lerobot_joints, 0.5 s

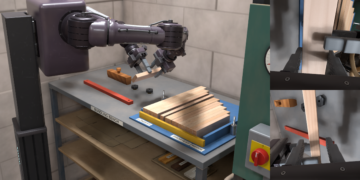R joints 85 19 -97 74 -49 31 -42, 524 89 173, -18 68 -71, 18 -69 -70, 43. L joints 97 61 -119 112 -26 14 -22, 485 101 162, 19 -69 -70, 18 -68 71, 49. Torso joints 816. Base. Camera -259 -1314 685, 41 84 -36, 90 -44 -1
{"right_j1.pos": 84.8, "right_j2.pos": 19.2, "right_j3.pos": -97.2, "right_j4.pos": 73.6, "right_j5.pos": -48.5, "right_j6.pos": 31.0, "right_j7.pos": -42.2, "right_grip.pos": 39, "left_j1.pos": 96.8, "left_j2.pos": 60.5, "left_j3.pos": -118.6, "left_j4.pos": 111.8, "left_j5.pos": -26.0, "left_j6.pos": 13.8, "left_j7.pos": -22.2, "left_grip.pos": 45, "t1.pos": 815.7, "forward.pos": 0.0, "left.pos": 0.0, "turn_left.pos": 0.0}

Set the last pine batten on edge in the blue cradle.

{"right_j1.pos": 84.7, "right_j2.pos": 19.4, "right_j3.pos": -97.1, "right_j4.pos": 73.6, "right_j5.pos": -48.4, "right_j6.pos": 31.1, "right_j7.pos": -42.3, "right_grip.pos": 0, "left_j1.pos": 96.9, "left_j2.pos": 60.6, "left_j3.pos": -118.6, "left_j4.pos": 111.8, "left_j5.pos": -26.0, "left_j6.pos": 13.8, "left_j7.pos": -22.2, "left_grip.pos": 36, "t1.pos": 815.8, "forward.pos": -0.1, "left.pos": 0.0, "turn_left.pos": 0.0}
